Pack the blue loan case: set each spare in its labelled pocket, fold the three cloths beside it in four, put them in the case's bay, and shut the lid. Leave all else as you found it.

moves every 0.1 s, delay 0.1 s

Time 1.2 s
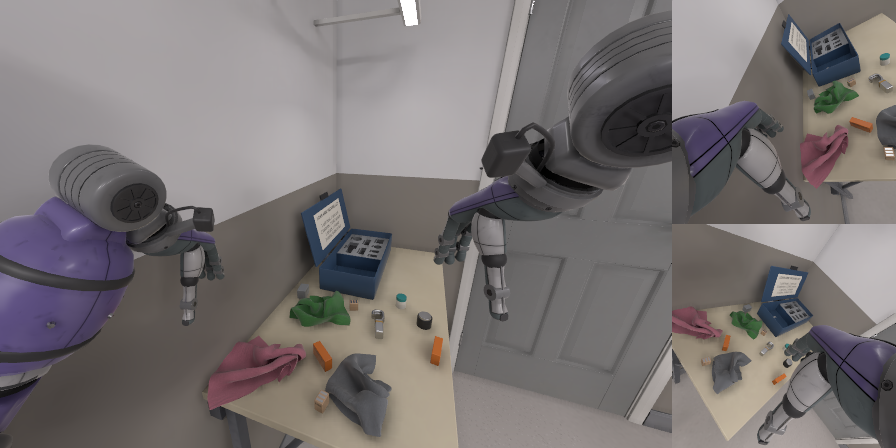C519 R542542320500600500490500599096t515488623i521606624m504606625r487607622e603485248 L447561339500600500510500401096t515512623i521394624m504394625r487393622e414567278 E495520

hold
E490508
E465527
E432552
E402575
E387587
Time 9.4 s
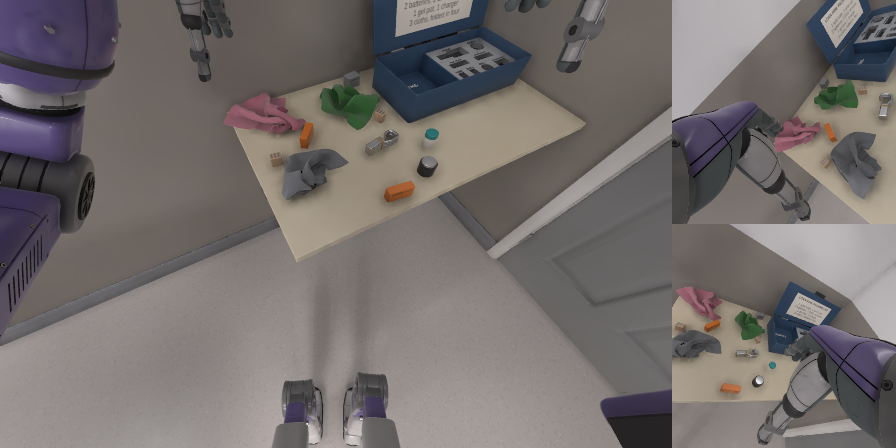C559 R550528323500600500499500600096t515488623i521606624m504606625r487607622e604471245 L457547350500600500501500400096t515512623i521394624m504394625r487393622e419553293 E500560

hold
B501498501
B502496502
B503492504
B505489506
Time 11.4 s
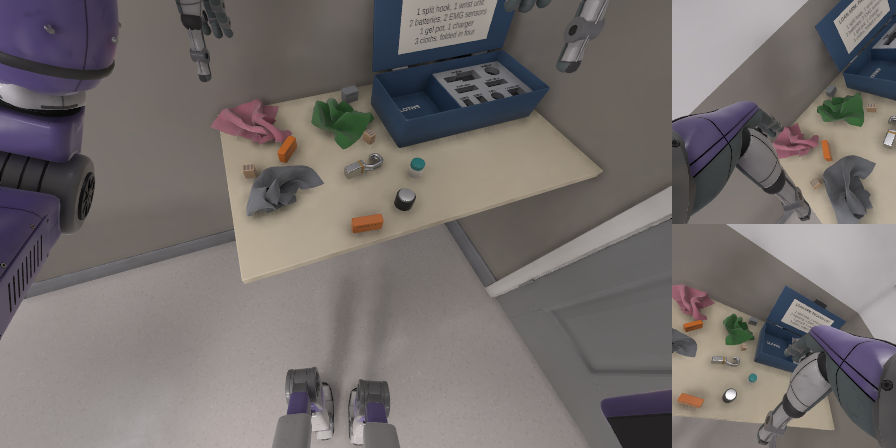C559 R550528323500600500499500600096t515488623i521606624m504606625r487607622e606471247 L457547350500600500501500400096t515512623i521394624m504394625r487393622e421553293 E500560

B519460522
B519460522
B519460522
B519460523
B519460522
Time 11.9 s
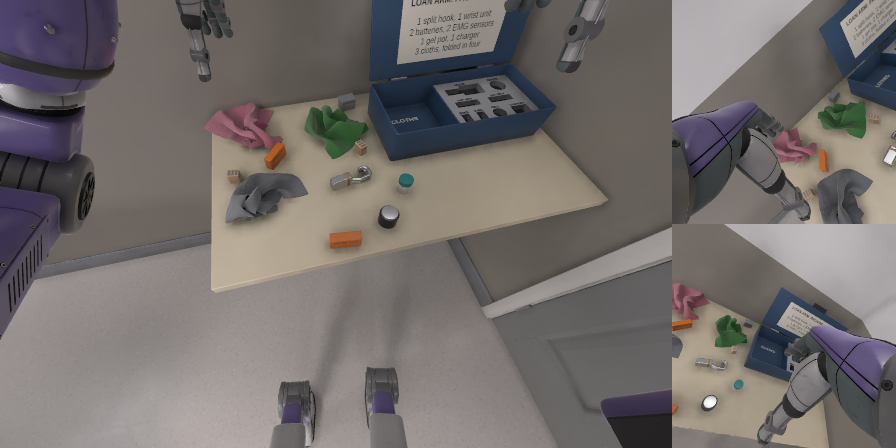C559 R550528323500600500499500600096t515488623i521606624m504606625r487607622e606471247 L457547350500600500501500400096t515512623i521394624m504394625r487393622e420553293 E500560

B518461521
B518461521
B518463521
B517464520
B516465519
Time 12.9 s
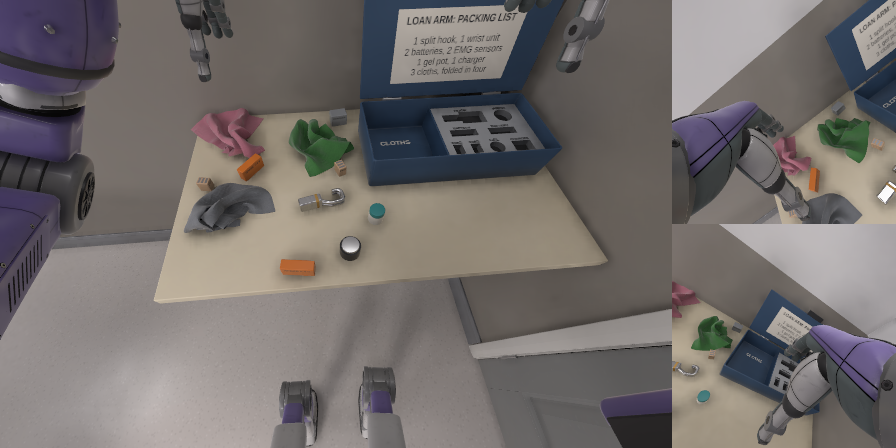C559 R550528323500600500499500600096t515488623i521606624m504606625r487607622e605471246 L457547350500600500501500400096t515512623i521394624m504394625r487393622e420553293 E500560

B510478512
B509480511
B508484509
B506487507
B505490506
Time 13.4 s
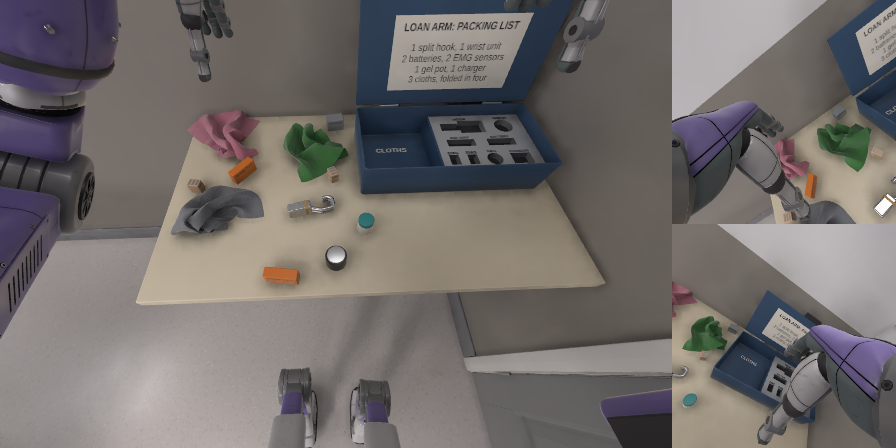C559 R550528323500600500499500600096t515488623i521606624m504606625r487607622e605471246 L457547350500600500501500400096t515512623i521394624m504394625r487393622e419553293 E500560

B503492504
B502495503
hold
hold
hold
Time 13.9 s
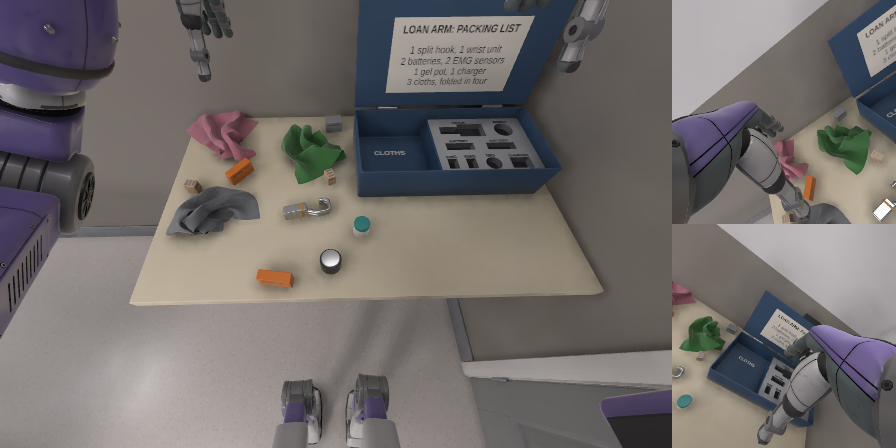C559 R550528323500600500499500600096t515488623i521606624m504606625r487607622e604471245 L457547350500600500501500400096t515512623i521394624m504394625r487393622e419553293 E500560

B500502500
B498507500
B496515500
B495523500
B494529500
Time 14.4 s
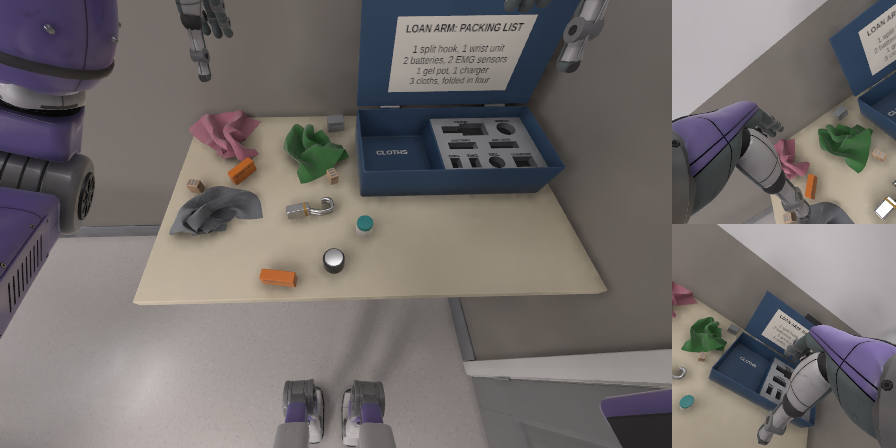C559 R550528323500600500499500600096t515488623i521606624m504606625r487607622e602471245 L457547350500600500501500400096t515512623i521394624m504394625r487393622e417553292 E500560

B493532500
B493531500
B494528500
B495523500
B497516500
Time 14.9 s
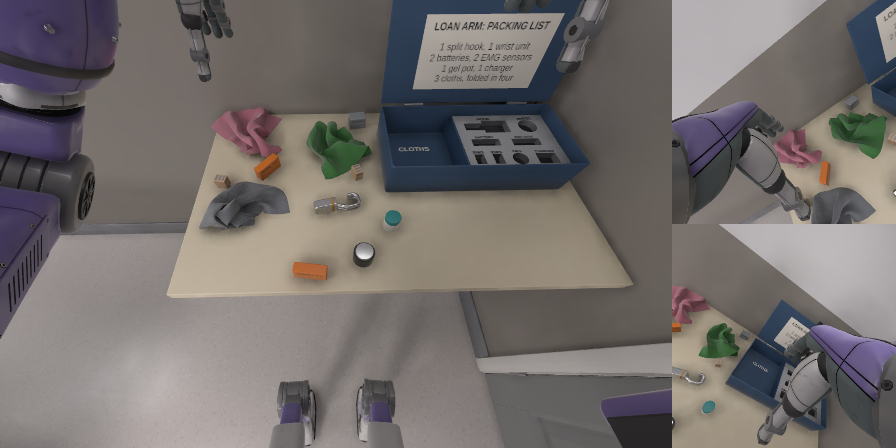C559 R550528323500600500499500600096t515488623i521606624m504606625r487607622e603471245 L457547350500600500501500400096t515512623i521394624m504394625r487393622e418553293 E500560

B498508500
hold
hold
hold
hold
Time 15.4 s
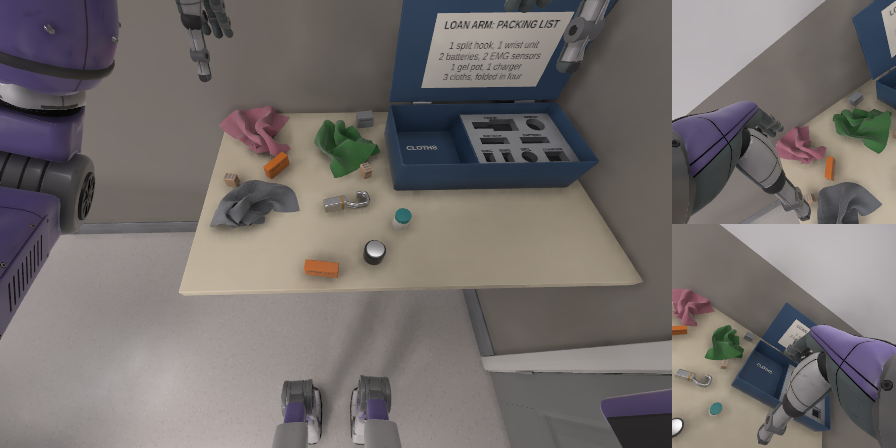C559 R550528323500600500499500600096t515488623i521606624m504606625r487607622e604471245 L457547350500600500501500400096t515512623i521394624m504394625r487393622e419553293 E500560

hold
hold
hold
hold
R503501500
R508502500500501500500
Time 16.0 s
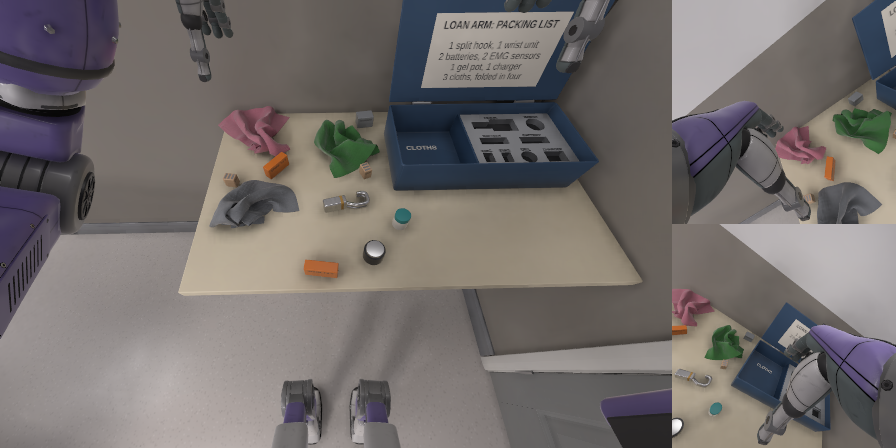C559 R551528323500600500499500600096t515488623i521606624m504606625r487607622e605472245 L457547350500600500501500400096t515512623i521394624m504394625r487393622e419553293 E500560

R515504500501502499500
R522507500501502499500
R528511500501503499500e515514489
R532515499501503499500e517518487
R535520497501503499500e520523485
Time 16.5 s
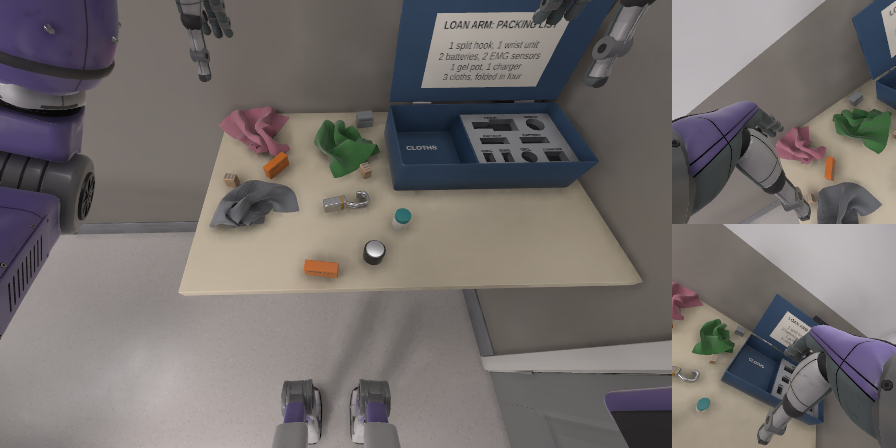C559 R563533323501600502504498600096t515488623i521606624m504606625r487607622e611478241 L457547350500600500501500400096t515512623i521394624m504394625r487393622e419553293 E500560

R535525495501502499500e522529485
R532531493e521533487
R530538492499502499500e522540489
R526544493498503500500e520547494
R520551493497503500500e518553498
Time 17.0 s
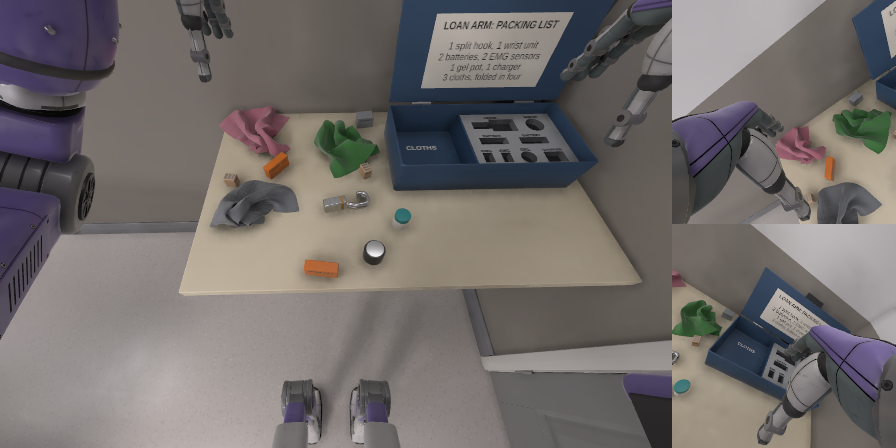C559 R580551320502600501507499600096t515488623i521606624m504606625r487607622e623499234 L457547350500600500501500400096t515512623i521394624m504394625r487393622e419553293 E500560

R510555493497501500500e514558502
R497557494497498500500e511562505
R482556495498495501500e504563512 Le500499500
R471554497498494500500e498564518
R463550498498495500500e491563523 Le500501501
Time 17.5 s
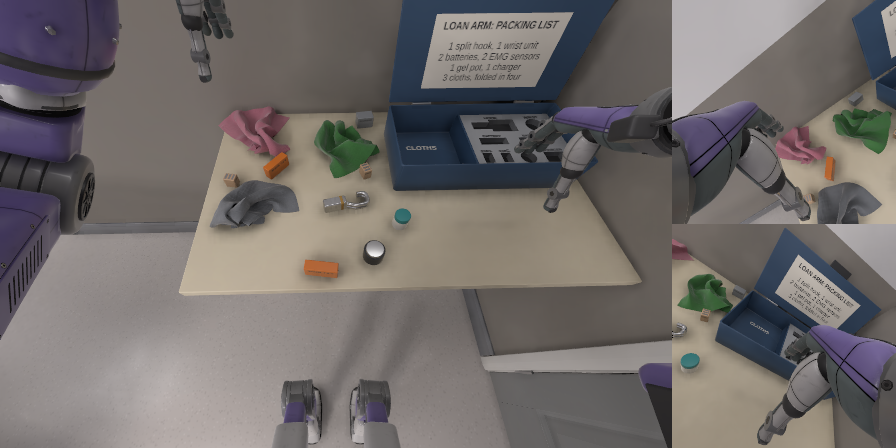C559 R576581316500600496503504600096t515488623i521606624m504606625r487607622e627531238 L457547350500600500501500400096t515512623i521394624m504394625r487393622e418553292 E500560

R453542501501493499500e484561529
R445539499502492499500e478558531
R445530500503494499500e473551532
R448524500503498499500e469546531
R452518500504501498500e466541529
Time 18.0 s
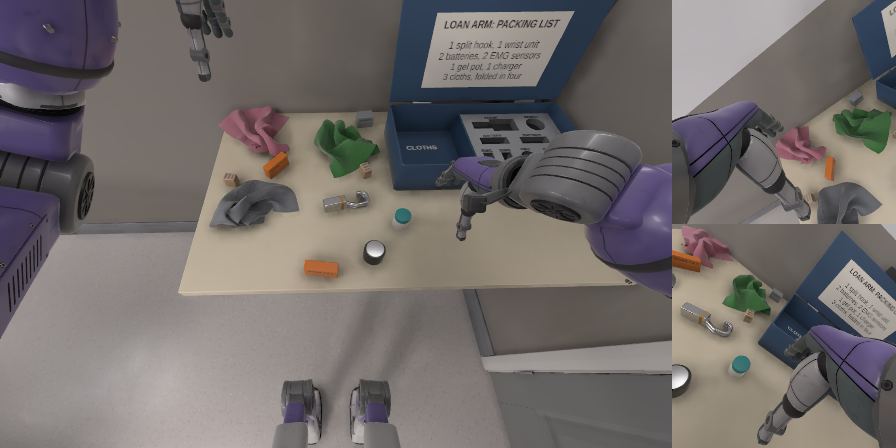C559 R549599317502600500493500600096t515488623i521606624m504606625r487607622e615560254 L457547350500600500501500400096t515512623i521394624m504394625r487393622e419553293 E500560

R452512499505502498500e463536529
R451506498506502499500e461532527
R453500497507501500500e462526524
R457496495508501501500e464521521
R459494494508501502500e465517519
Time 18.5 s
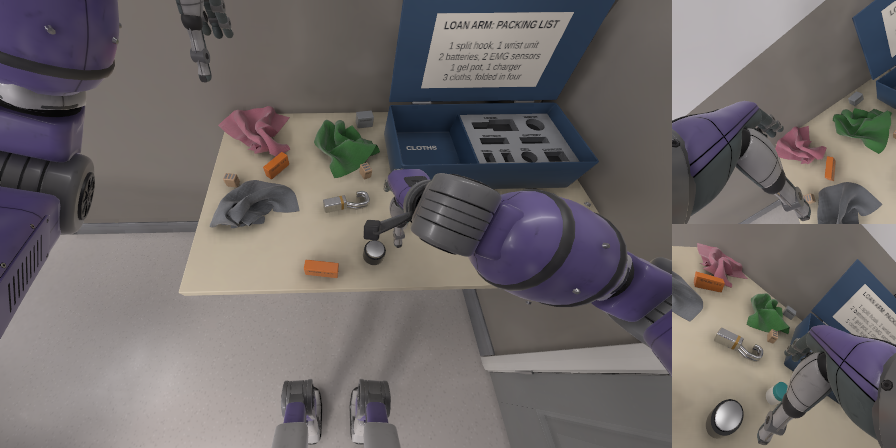C559 R524601315504599512496488599096t515488623i521606624m504606625r487607622e594576268 L457547350500600500501500400096t515512623i521394624m504394625r487393622e419553293 E500560

R464492494508501502500e468512516
R469491493507501502500e470509514
R474490493506500502500e474507511
R479492494505500502500e480505508
R485493496504500501500
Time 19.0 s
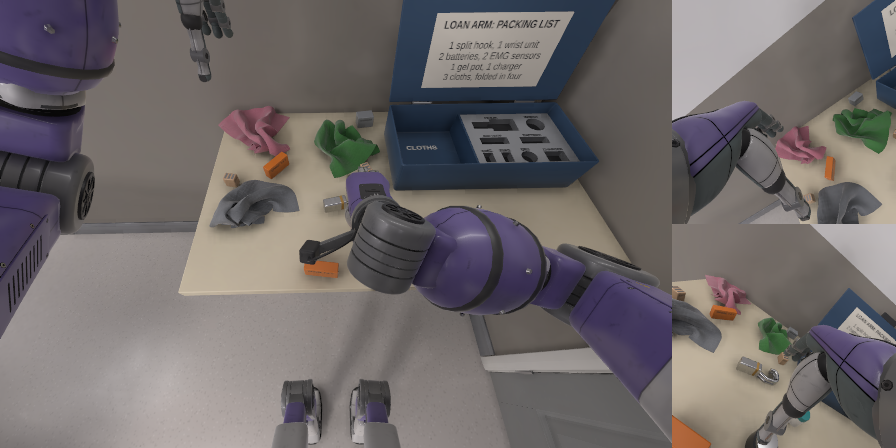C559 R508596312500597524498476597096t515488623i521606624m504606625r487607622e580581275 L457547350500600500501500400096t515512623i521394624m504394625r487393622e419553293 E500560

R491496497502500501500
hold
R499500500
hold
R500500500
hold
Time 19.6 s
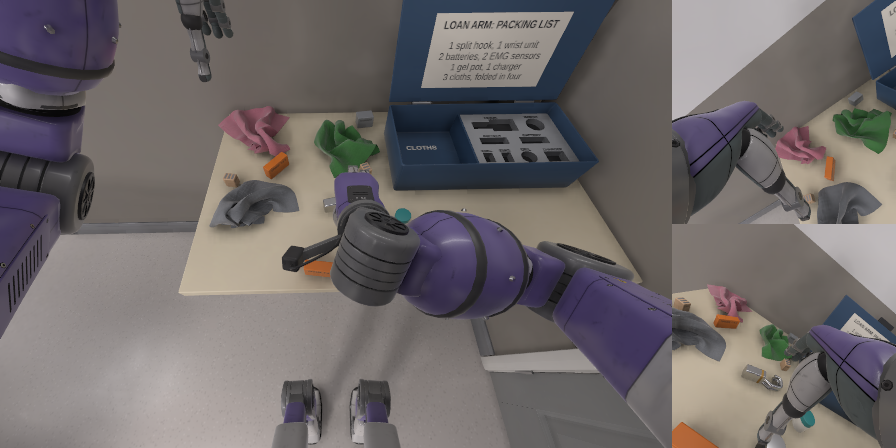C559 R506595312499597526499474597096t515488623i521606624m504606625r487607622e577582276 L457547350500600500501500400096t515512623i521394624m504394625r487393622e419553293 E500560

hold
Ri501500500r500492501
Ri502500500m501500500r500462496
Ri502500500m502500500r502437471
Rm502500500r502446450
Rr503472454
Rr501495472
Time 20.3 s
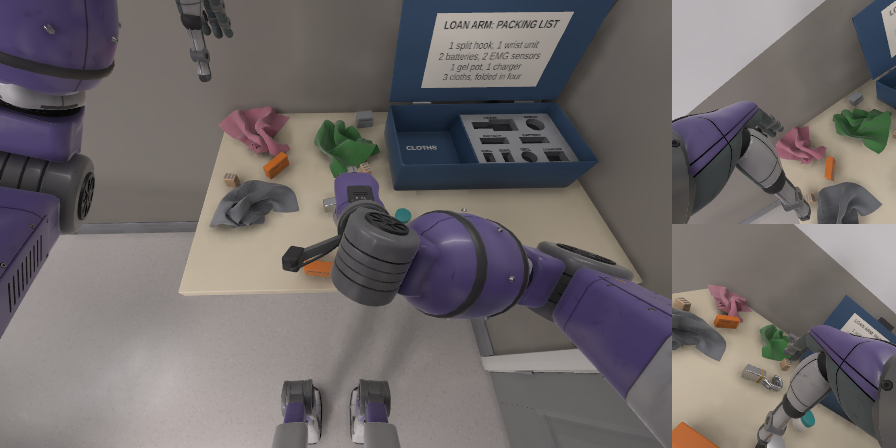C559 R506595312499597526499474597096t515488623i523606624m506606625r490540577e577582276 L457547350500600500501500400096t515512623i521394624m504394625r487393622e419553293 E500560

Rr500500490
Rr500501495
R499501499t500505501i501491501m500494500
R497502496499501500500t500511501i501486501m500489500
R494504493498502500500t500511501i500486501m500488500
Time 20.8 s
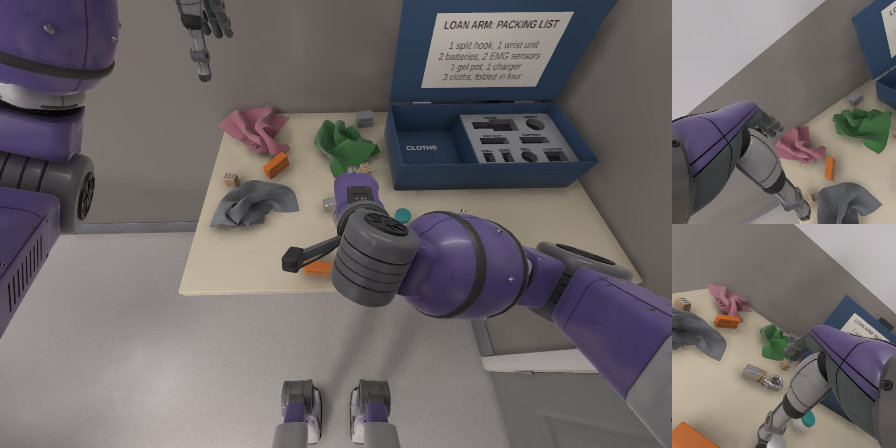C559 R505596311500597525499475597091t515493624i524597626m506601625r490541566e576582276 L457547350500600500501500400096t515512623i521394624m504394625r487393622e419553293 E500560

R491506490497502500500t500513500i500489500m500488500
R490507488497502500500t500512500i500488500m500488500
R489509487496502500500t500513500i500489500m500488500
R490510488496502500500t500513500i500489500m500488500e483516487
R490511489496503500500t500511500i500495500m500488500e480523475
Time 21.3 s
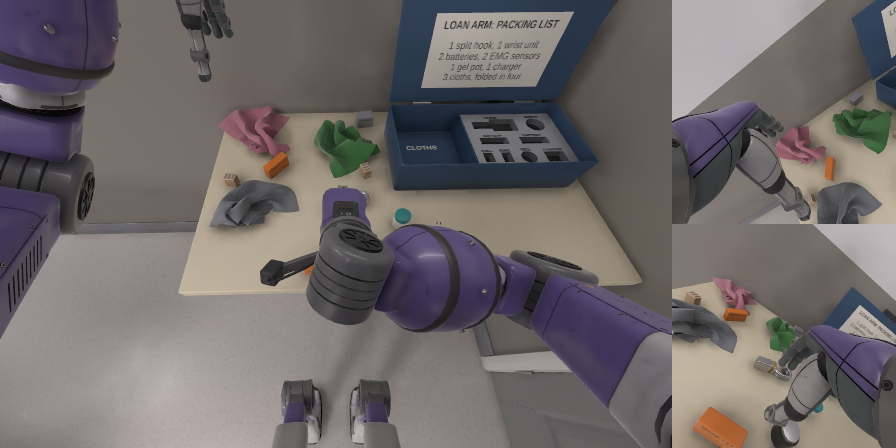C559 R500600305500598519503481598053t515512624i524579626m506582625r490541566e568587273 L457547350500600500501500400096t515512623i521394624m504394625r487393622e419553293 E500560

R491511490496503500500t500508500i500495500m500495500e481521474
R492511490496502500500t500502500i500497500m500495500e485515479
R493512492496502500500t500498500i500499500m500499500e489511484
R494513493497503501500t500504499i500497499m500496499r500500499
R494513494497503501500t500501500i500499500m500499500r500499500
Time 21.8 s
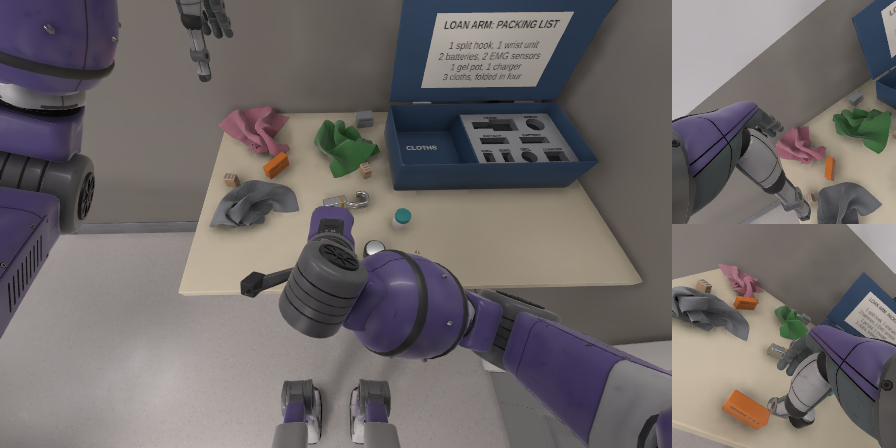C559 R496606300501599512508488599040t515518624i524574625m506574625r490541566e561595262 L457547350500600500501500400096t515512623i521394624m504394625r487393622e419553293 E500560

R495514495496503500500t500504500i500497500m500498500
R496513496496502500500t500508499i499496499m500496499r500500498
R497514497496501500500t500500501i500501500m500501500r500501500
R498515498497500500500t500498500
R499516498497500501500r500500501
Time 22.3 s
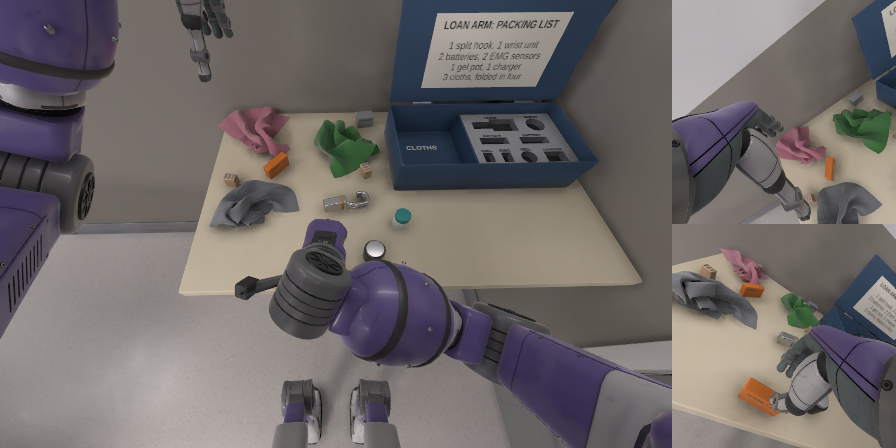C559 R494614298501600505511495599035t515522624i523572625m506573625r490541565e559597259 L457547350500600500501500400096t515512623i521394624m504394625r487393622e419553293 E500560

R499516498497500501500t500498500
R499516499
R499513500498500500500e503500499
R500511500498500500500
R500507500
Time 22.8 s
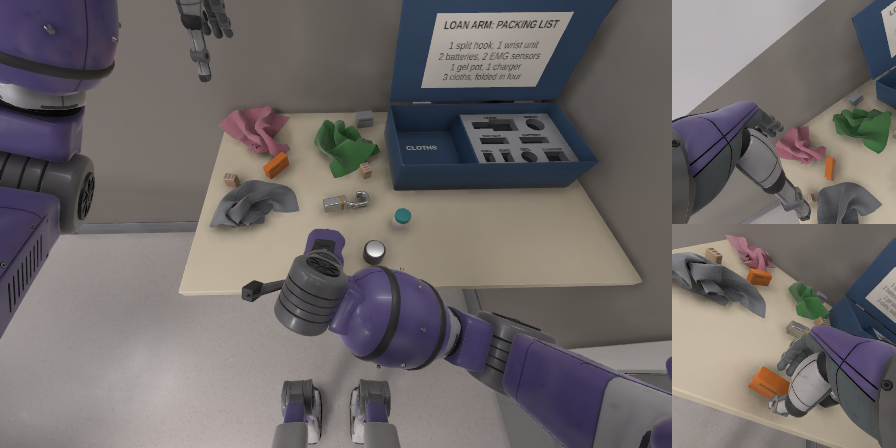C559 R494621297500600501511499599038t515520624i524573625m506574625r490540566e561598256 L457547350500600500501500400096t515512623i521394624m504394625r487393622e419553293 E500560

hold
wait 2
Rt500506500i500495500m500495500
hold
Ri500495500m500495500
Rt500505500i500495500m500495500
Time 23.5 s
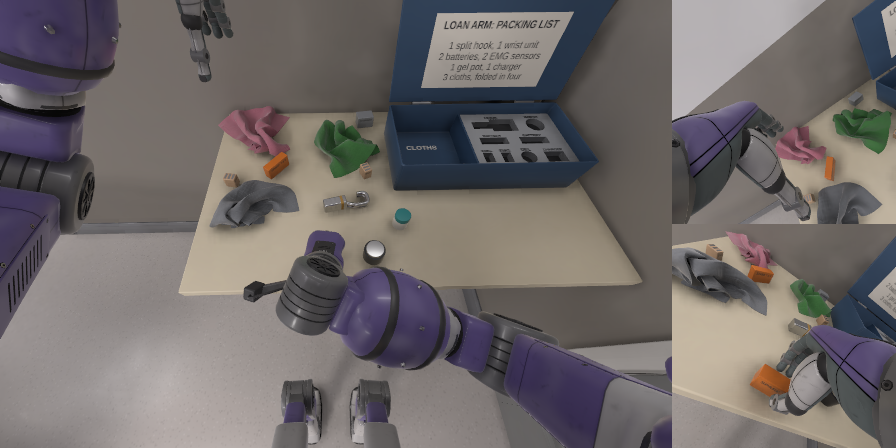C559 R493622297500600501511499599029t515525624i524569625m506569625r490540566e561598256 L457547350500600500501500400096t515512623i521394624m504394625r487393622e419553293 E500560

Rt500504500i500495500m500495500
Rt500504500i500495500m500495500
Rt500504500i500495500m500495500
Rt500499500i500494500m500495500
Rt500506498i499497499m500498499
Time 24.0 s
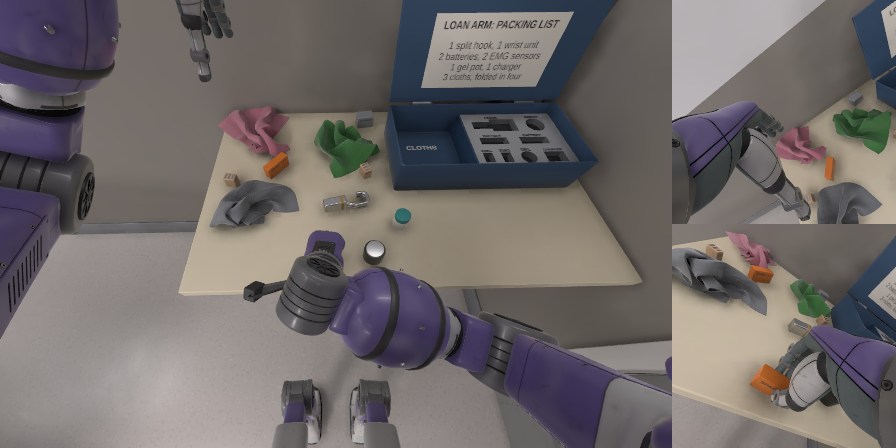C559 R494622297500600501511499599019t515529625i524563626m506563626r490540566e561598256 L457547350500600500501500400096t515512623i521394624m504394625r487393622e419553293 E500560

Rt501513496i499496498m500496498r500500497
Rt502520494i499495497m500495497
Rt502518495i499493498m500494497r500500497
Ri499491498m500492497r500500497
Ri499491497
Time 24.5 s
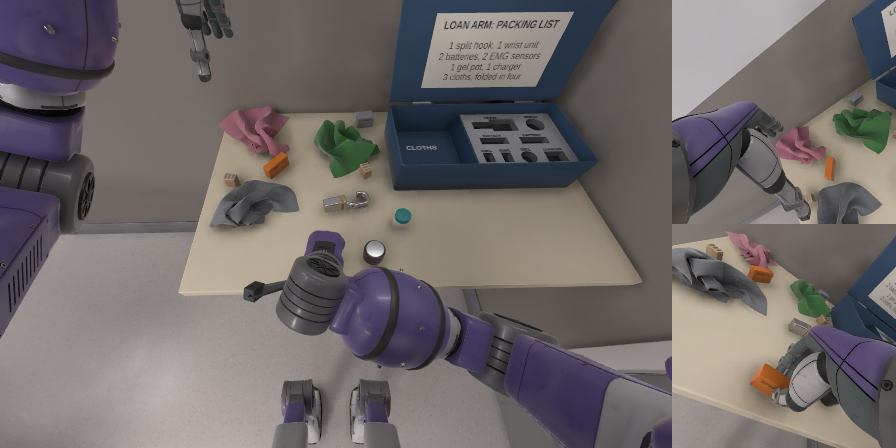C559 R494622297500600501511499599017t515531624i524563625m506563625r490540563e561598256 L457547350500600500501500400096t515512623i521394624m504394625r487393622e419553293 E500560

Rr500500497
hold
Rr500501497
R500496500
R500488501
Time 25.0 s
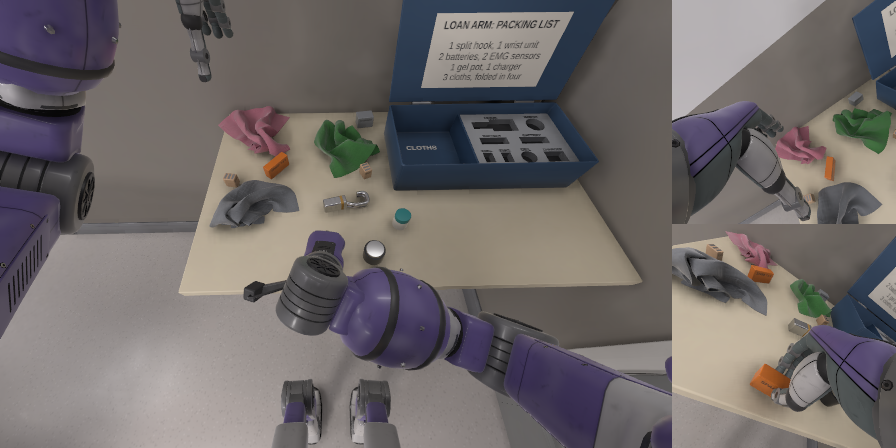C559 R494622297500600501511499599017t515531624i524562625m507563625r490541558e561598256 L457547350500600500501500400096t515512623i521394624m504394625r487393622e419553293 E500560

R501479503500499500500r500501498
R503474504
R506472507500499500500
R511475510499499500500e497499503
R519478514500499500500e501502495
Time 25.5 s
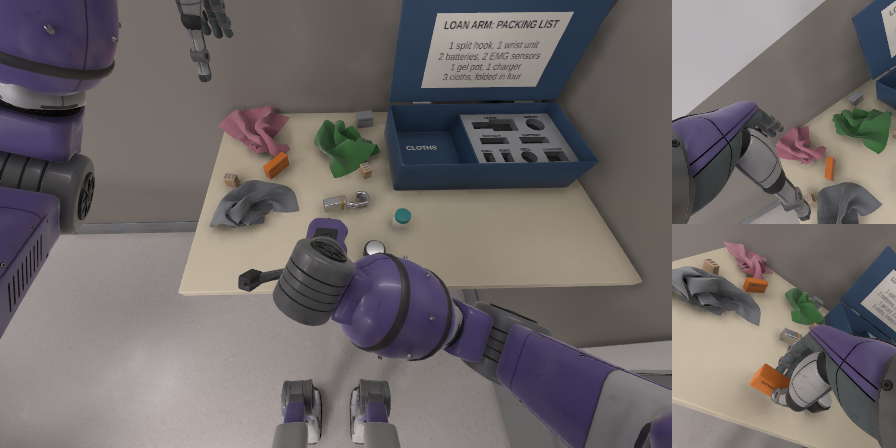C559 R495610299500600501510499600017t515531624i524562625m507563625r490542556e559597260 L457547350500600500501500400096t515512623i521394624m504394625r487393622e419553293 E500560

R527482516500499500500e510500497
R533484519500499500500
R537485521500499500500
R539487520500499500500
R540489520500499499500
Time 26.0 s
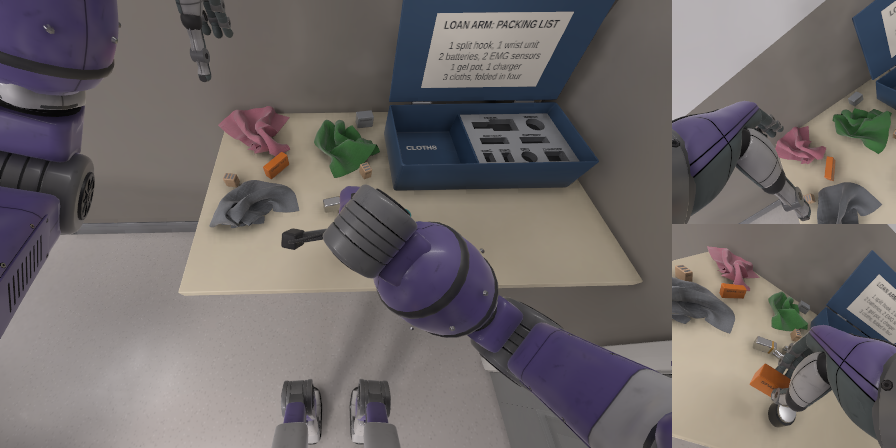C559 R511601309500600500508500600017t515531624i524562625m507563625r490542556e569594260 L457547350500600500501500400096t515512623i521394624m504394625r487393622e419553293 E500560

R538491519501499499500
R535493516501499500500
R535494515500499500500
R534494515500499500500e528488496
R535494515500499500500
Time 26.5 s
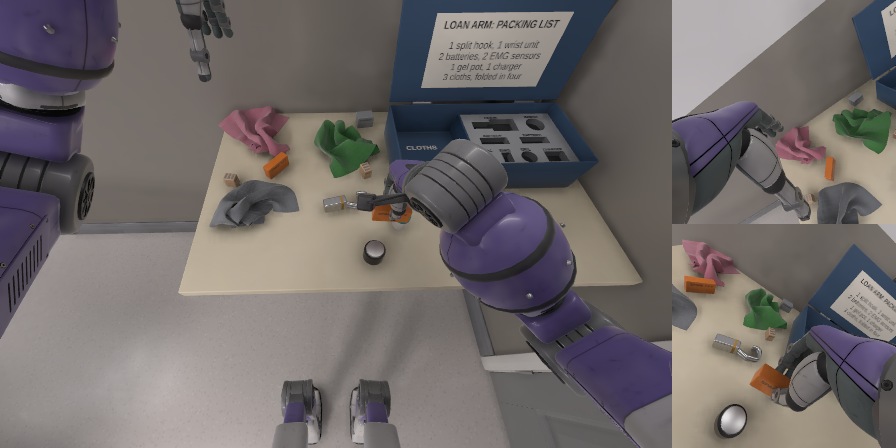C559 R531597318500600500505500600017t515531624i524562625m507563625r490542556e584589258 L457547350500600500501500400096t515512623i521394624m504394625r487393622e419553293 E500560

R535495515
R535495514500499500500
R536495514
R537496514500499500500
R536496514
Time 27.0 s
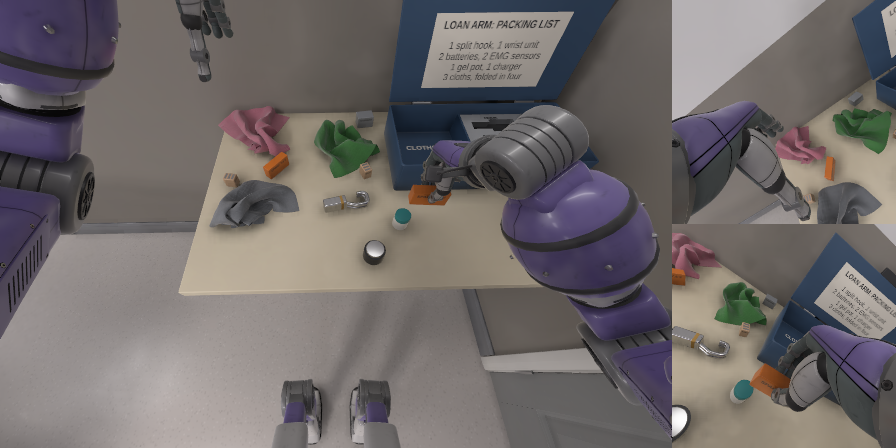C559 R550594326500600500503500600017t515531624i524562625m507563625r490542556e597582254 L457547350500600500501500400096t515512623i521394624m504394625r487393622e419553293 E500560

R536496513501499500500
R536496513501498499500
R538496513
R537497512500499500500
R537498512t503516495i498492498m499491496r500501500
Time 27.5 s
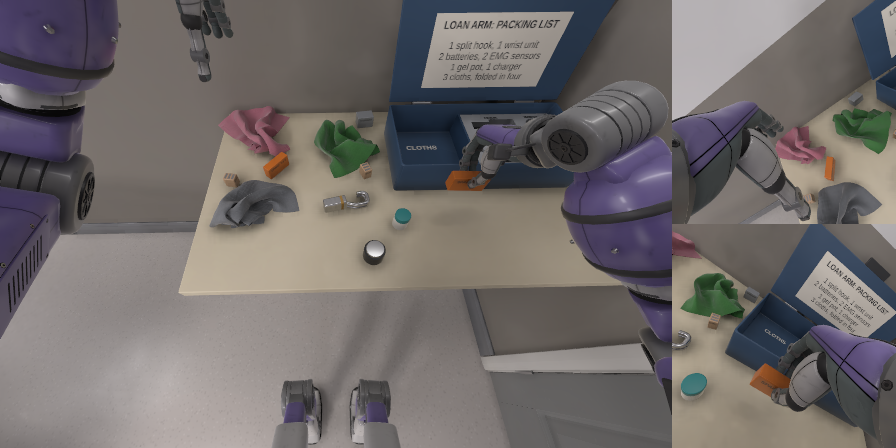C559 R569592333500600500501500600017t515531624i524562625m507563625r490542556e606575250 L457547350500600500501500400096t515512623i521394624m504394625r487393622e419553293 E500560

R538498512500499500500
R538497511
R539498511500499500500
R537499510
R535499509501499499500
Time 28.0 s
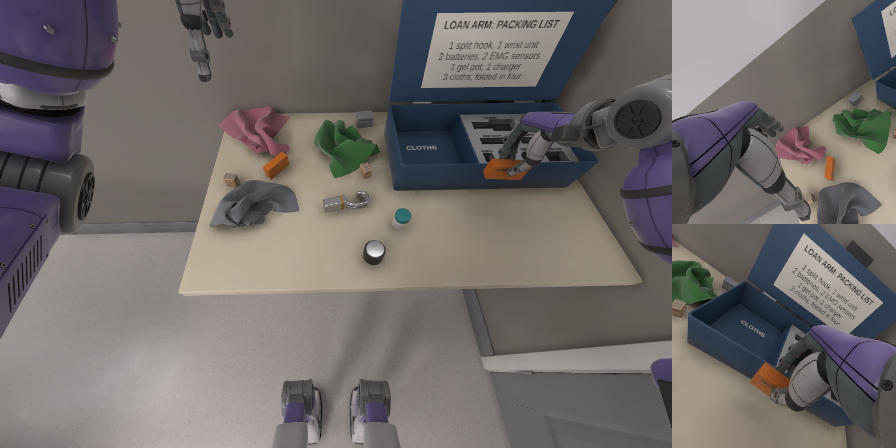C559 R590591339500600500499500600017t517531624i523563625m506562625r490543556e611569248 L457547350500600500501500400096t515512623i521394624m504394625r487393622e419553293 E500560

R531499508
R524499506500499500500t500517495m500493497
R516499504
hold
hold
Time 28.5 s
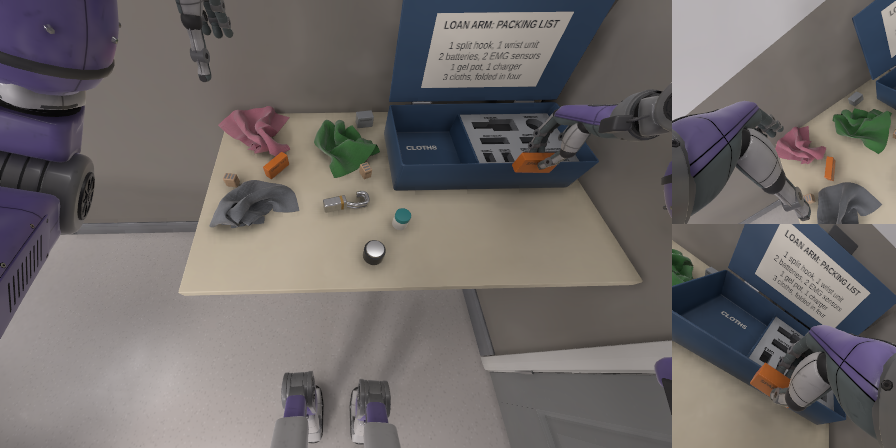C559 R603591343500600500497500600017t516531624i523563625m506562625r490543556e613567249 L457547350500600500501500400096t515512623i521394624m504394625r487393622e419553293 E500560

hold
R500500500 B503498500
B511492500
B523484500
B535477500
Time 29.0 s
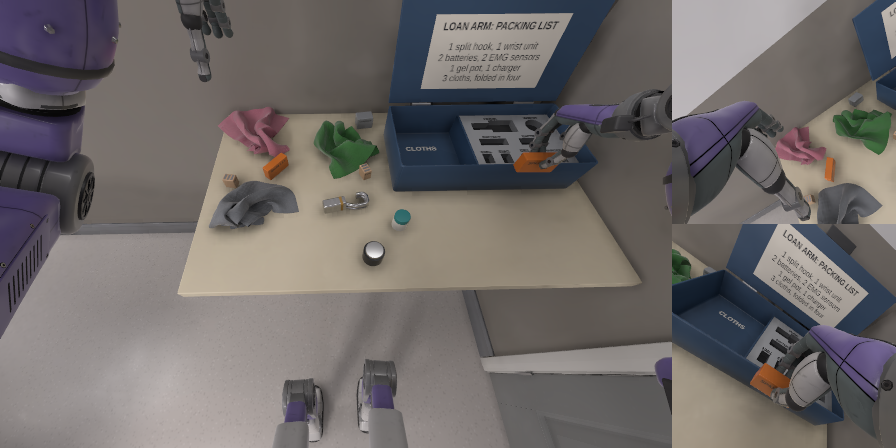C559 R603591343500600501498499600017t516531624i523563625m506562625r490543556e615567251 L457546350500600501501501400096t515512623i521394624m504394625r487393622e421553295 E500560

B543471500
B546469500
B546469500
B542472500
B534477500
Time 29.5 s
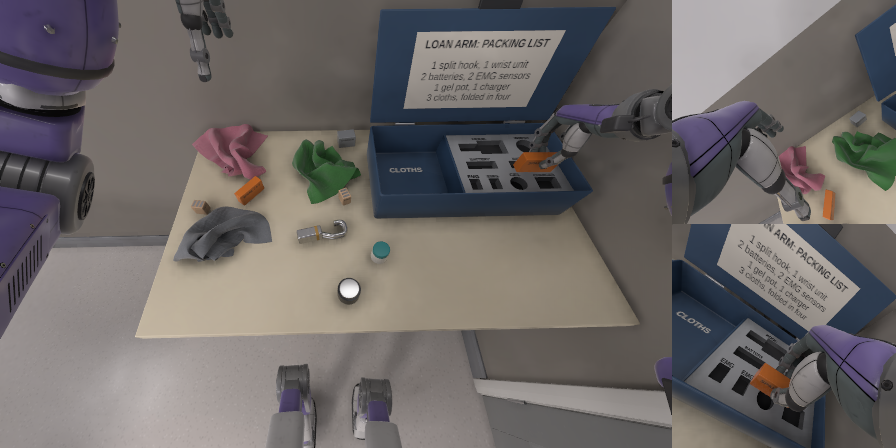C559 R603591343500600500497500600017t516531624i523563625m506562625r490543556e614567250 L457547350500600500501500400096t515512623i521394624m504394625r487393622e420553294 E500560

B524484500
B511492500
Rt500516495
hold
hold
